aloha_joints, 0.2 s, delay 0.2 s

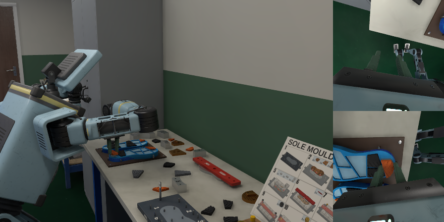R joints 130 38 -93 130 97 -87 6, 372 -125 49, -1 0 -100, -100 8 1, 28. L joints 137 62 -86 134 108 -98 -123, 362 250 124, 0 0 -100, -28 -96 0, 44. Torso joints 355. Base. Camera -440 -1464 584, 64 74 -21, 75 -66 -1
[2.386, 1.088, -1.492, 2.338, 1.890, -1.706, -2.149, 0.40, 2.261, 0.664, -1.631, 2.263, 1.694, -1.517, 0.099, 0.26, 0.355, 0.000, 0.000, 0.000]

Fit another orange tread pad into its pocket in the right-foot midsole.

[2.385, 1.088, -1.492, 2.338, 1.890, -1.706, -2.149, 0.40, 2.247, 0.665, -1.640, 2.265, 1.674, -1.509, 0.100, 0.21, 0.355, 0.000, 0.000, 0.000]
